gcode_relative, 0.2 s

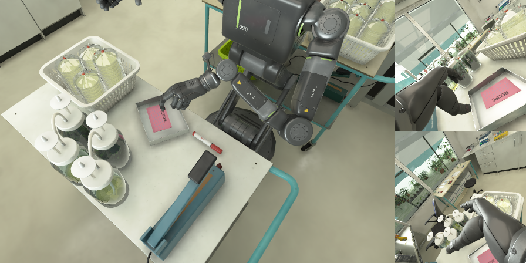R 424 -246 1290, 82 41 -39, 38 -91 -16, 96, tips 15 -12 123, 21 106 124, 4 106 125, -13 107 122, -28 104 102. L 434 -80 971, 42 -22 -88, -74 48 -47, 66, tips 15 -6 125, 24 -88 126, 7 -88 126, -10 -41 66, -22 -39 60. Camera 800 324 1675, -41 -33 -85, -62 78 -1

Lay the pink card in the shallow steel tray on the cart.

T1 G91 G1 X0.0 Y0.4 Z0.1
T2 G91 G1 X-0.5 Y17.1 Z22.9 A-1.9 B-0.2 C2.3 S95.9
T2 M100 (thumb) -0.1 10.2 -0.8
T2 M100 (index) 0.0 -10.3 -1.0
T2 M100 (middle) 0.0 -10.6 -0.5
